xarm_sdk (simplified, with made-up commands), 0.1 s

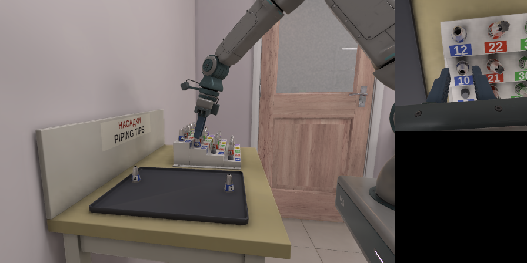R 567 -216 108, 26 4 -97, 14 -99 -1, 33. Camera 336 484 233, 31 -94 -16, -95 -32 -1
arm.set_servo_cartesian([567.3, -216.5, 108.0, -179.6, -15.1, 7.8])
arm.set_gripper_position(254)

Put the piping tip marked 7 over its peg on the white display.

arm.set_servo_cartesian([550.2, -192.5, 134.3, -179.7, -14.6, 7.8])
